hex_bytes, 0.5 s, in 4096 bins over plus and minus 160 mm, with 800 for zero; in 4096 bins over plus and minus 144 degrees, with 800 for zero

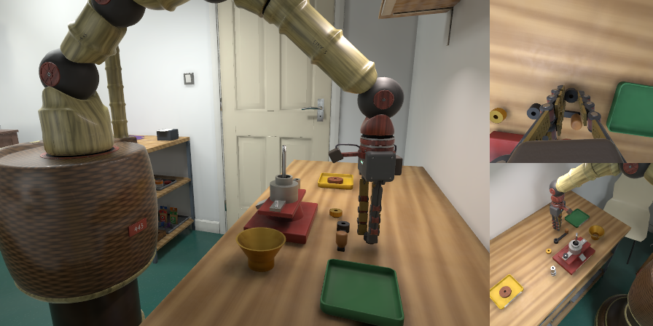R 264 300 603, 1 100 0, -15 0 -99, 24. Base. Camera 346, -1 23 97, 100 3 0

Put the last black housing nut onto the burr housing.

5887525578017FD539E3E800800800
